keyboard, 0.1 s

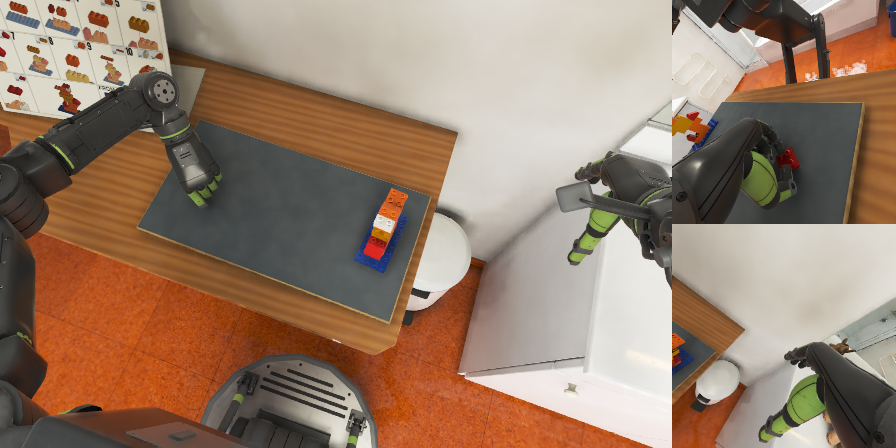R 310 499 207, 0 100 0, 32 0 95, 96, tips 15 -12 123, 21 106 124, 4 106 125, -13 107 122, -28 104 102. L -282 801 383, 0 100 1, -46 -1 89, 7, tips 17 -30 106, 18 -62 107, 6 -43 67, -10 -40 60, -21 -40 54. Base. Camera 1563, 0 93 36, 100 0 0

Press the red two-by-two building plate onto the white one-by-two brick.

L> r1 x7
